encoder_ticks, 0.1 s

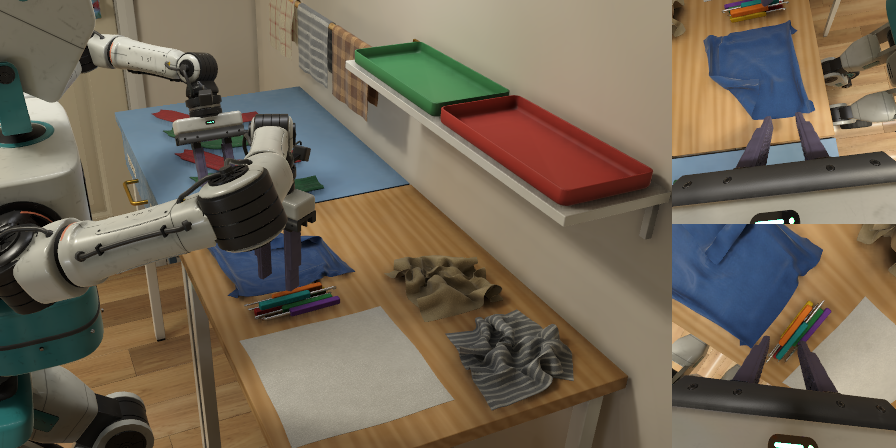R joints 116 33 -107 106 -70 82 38, 425 -121 840, 0 0 -100, 50 -86 0, 49. L joints 111 61 -104 115 -63 69 -40, 407 163 850, 0 -43 -90, -100 0 0, 40. Torso joints 198. Base. Camera 96 -1138 1554, 34 80 -50, 92 -39 0
3363,2419,828,3252,1250,2977,2484,49,3316,2738,861,3354,1336,2839,1593,40,198,0,0,2048

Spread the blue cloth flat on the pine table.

3358,2417,843,3266,1248,2982,2421,46,3324,2729,857,3364,1323,2842,1626,40,198,0,0,2048
